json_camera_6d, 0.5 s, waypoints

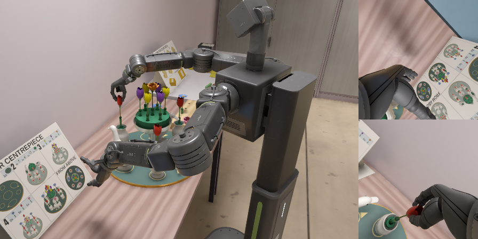R -281 -96 1480, -3 88 48, -95 -18 26, 18, tips 12 21 104, 20 51 105, 5 54 105, -8 35 50, -18 34 46. L -324 182 1112, -84 -7 53, -15 -92 -37, 81, tips 13 12 103, 17 -91 104, 4 -92 105, -11 -92 102, -23 -90 84. Base. Camera 864, 3 -88 -48
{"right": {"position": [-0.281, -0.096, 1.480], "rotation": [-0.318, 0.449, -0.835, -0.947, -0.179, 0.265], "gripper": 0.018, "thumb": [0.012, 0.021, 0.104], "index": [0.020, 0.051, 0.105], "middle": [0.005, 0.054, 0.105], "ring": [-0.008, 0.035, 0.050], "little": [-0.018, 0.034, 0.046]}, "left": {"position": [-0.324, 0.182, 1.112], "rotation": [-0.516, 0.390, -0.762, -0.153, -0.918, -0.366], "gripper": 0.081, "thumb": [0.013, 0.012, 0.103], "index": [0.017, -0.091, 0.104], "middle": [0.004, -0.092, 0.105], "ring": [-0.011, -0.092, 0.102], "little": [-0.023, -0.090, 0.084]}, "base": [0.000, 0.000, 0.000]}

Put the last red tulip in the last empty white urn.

{"right": {"position": [-0.282, -0.072, 1.493], "rotation": [-0.319, 0.449, -0.835, -0.947, -0.179, 0.265], "gripper": 0.003, "thumb": [0.012, 0.028, 0.103], "index": [0.019, 0.048, 0.105], "middle": [0.006, 0.051, 0.104], "ring": [-0.008, 0.035, 0.050], "little": [-0.017, 0.034, 0.045]}, "left": {"position": [-0.324, 0.182, 1.112], "rotation": [-0.516, 0.390, -0.763, -0.153, -0.918, -0.366], "gripper": 0.081, "thumb": [0.013, 0.012, 0.103], "index": [0.017, -0.091, 0.104], "middle": [0.004, -0.091, 0.105], "ring": [-0.010, -0.092, 0.101], "little": [-0.023, -0.090, 0.085]}, "base": [0.000, 0.000, 0.000]}
